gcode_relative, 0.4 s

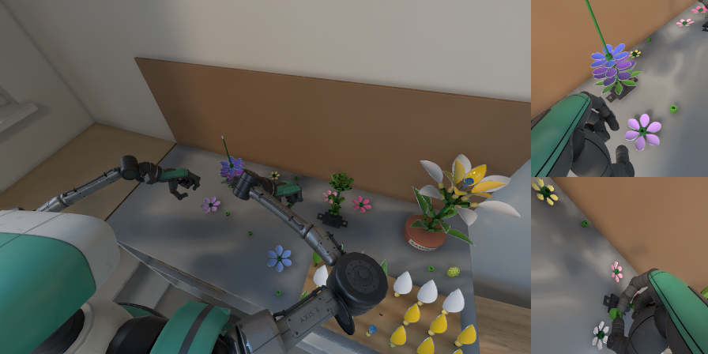R 514 -294 100, -20 -37 -91, 88 -48 1, 2, tips 18 34 106, 19 58 108, 7 45 63, -10 42 56, -22 42 51. L 534 78 86, -17 -27 -95, -84 54 0, 12, tips 17 -28 106, 17 -66 108, 7 -44 74, -10 -40 66, -21 -39 59. Base. Camera 101 -352 761, 61 20 -76, 19 -98 -10

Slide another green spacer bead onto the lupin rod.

T1 G91 G1 X45.2 Y65.0 Z45.2 A0.0 B0.2 C15.2 S0.0
T1 M100 (ring) 0.4 1.2 -1.0
